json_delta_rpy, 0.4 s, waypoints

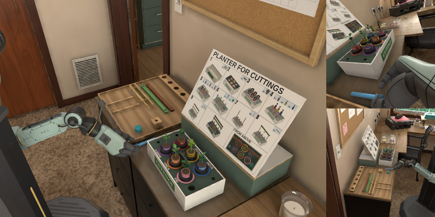R 165 -423 792, 54 -52 -67, -77 -62 -14, 14, tips 20 33 148, 20 80 150, 8 53 90, -13 48 80. Base. Camera -651 -656 1604, 79 10 -60, 11 -99 -2

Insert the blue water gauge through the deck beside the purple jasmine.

{"arm": {"position": {"x": 1.9, "y": -4.9, "z": -11.4}, "rotation": {"roll": -0.3, "pitch": 3.9, "yaw": 5.0}, "thumb": {"thumb_x": -0.1, "thumb_y": -0.1, "thumb_z": 0.0}, "index": {"index_x": -0.1, "index_y": 0.5, "index_z": -0.1}, "middle": {"middle_x": -0.1, "middle_y": -0.1, "middle_z": 0.5}, "ring": {"ring_x": 0.0, "ring_y": 0.0, "ring_z": -0.7}}, "base": {"forward": 0.0, "left": 0.1, "turn_left": 0.0}}
